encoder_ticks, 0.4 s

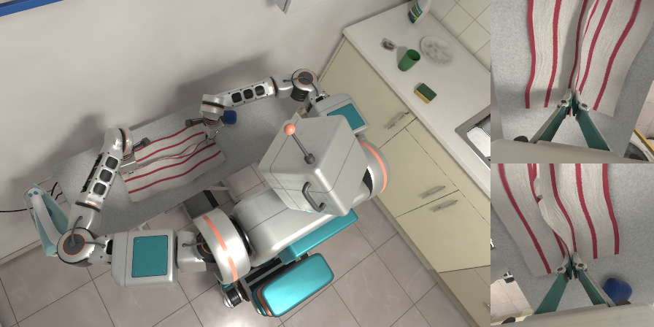R joints 94 3 -99 84 -116 98 -38, 503 50 908, 0 0 -100, 100 -2 0, 2. L joints 78 64 -78 108 -132 112 -86, 503 391 908, 0 0 -100, -100 6 0, 2. Torso joints 288. Camera -42 426 2141, 28 -34 -90, -50 -85 17
3122,2077,924,3005,728,3164,1620,2,2937,2773,1155,3281,544,3320,1073,2,288

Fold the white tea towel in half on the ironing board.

3198,2055,938,2916,779,3216,1511,0,3038,2737,1149,3212,543,3418,1015,0,288
